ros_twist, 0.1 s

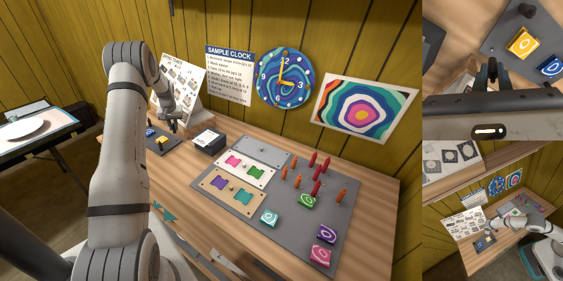R 447 564 97, 10 14 -99, -80 60 0, 16. Camera 114 -206 660, 46 63 -63, 79 -61 -4

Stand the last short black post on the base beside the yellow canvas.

twist: {linear: {x: -0.004, y: 0.001, z: -0.009}, angular: {x: 0.00, y: 0.00, z: 0.00}}
gripper: {position: 0.000}
